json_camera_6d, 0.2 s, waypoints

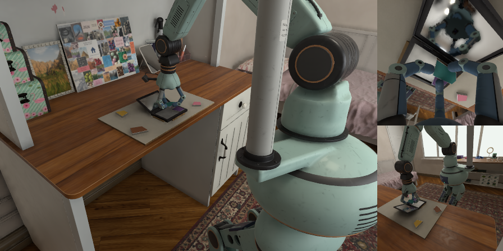R -86 -82 1059, -5 85 53, 52 -43 74, 32, tips 0 -21 131, 23 12 132, -22 12 132. Base. Camera 515, 5 -85 -52
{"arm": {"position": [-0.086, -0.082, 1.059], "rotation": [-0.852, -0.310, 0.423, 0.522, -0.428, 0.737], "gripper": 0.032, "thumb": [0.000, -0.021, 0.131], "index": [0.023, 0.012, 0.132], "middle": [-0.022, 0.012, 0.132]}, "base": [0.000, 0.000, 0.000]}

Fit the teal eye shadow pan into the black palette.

{"arm": {"position": [-0.085, -0.081, 1.059], "rotation": [-0.854, -0.312, 0.416, 0.518, -0.431, 0.739], "gripper": 0.017, "thumb": [0.000, -0.019, 0.131], "index": [0.017, 0.010, 0.129], "middle": [-0.015, 0.011, 0.129]}, "base": [0.000, 0.000, 0.000]}
